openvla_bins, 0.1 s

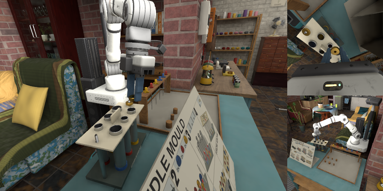R -29 0 436, -8 95 29, 62 28 -73, 29. Base. Camera 416, -5 -92 -39

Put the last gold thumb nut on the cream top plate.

115 124 115 128 116 122 1 128 128 128
